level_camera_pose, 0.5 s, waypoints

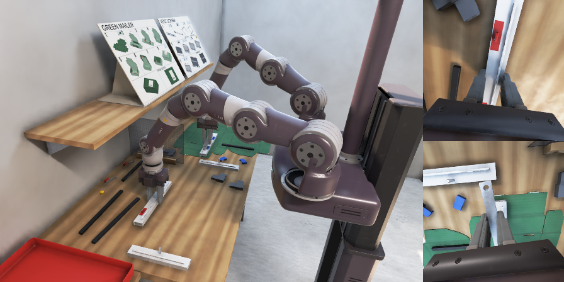R 3 598 1226, -1 100 -1, -99 0 16, 17. L -182 653 845, 0 100 0, 97 0 -25, 31. Base. Camera 681, 2 44 90, 100 -4 0
R501650556499600499401500516017 L455663461500600500597500475031 B500500500

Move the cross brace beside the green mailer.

R482657574498600500403498525000 L455663461500600500597499475021
